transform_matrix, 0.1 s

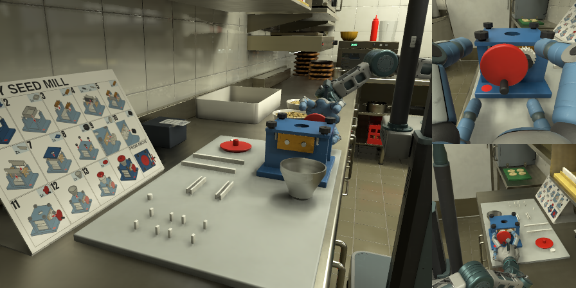R -258 399 955, -100 5 -6, 8 70 -71, 113, tips 0 -67 158, 65 0 157, 0 65 157, -65 0 158. Base. Camera -1287 323 1199, 89 35 -30, 36 -93 1
matrix: -0.006 0.077 -0.997 -0.258 0.708 0.705 0.050 0.399 0.707 -0.705 -0.059 0.955; gripper: 0.113; thumb: 0.000 -0.067 0.158; index: 0.065 0.000 0.157; middle: 0.000 0.065 0.157; ring: -0.065 0.000 0.158
base: 0.000 0.000 0.000

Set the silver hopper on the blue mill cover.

matrix: -0.132 0.201 -0.971 -0.251 0.712 0.700 0.048 0.399 0.689 -0.685 -0.235 0.957; gripper: 0.116; thumb: 0.000 -0.068 0.158; index: 0.067 0.000 0.157; middle: 0.000 0.068 0.157; ring: -0.067 0.000 0.158
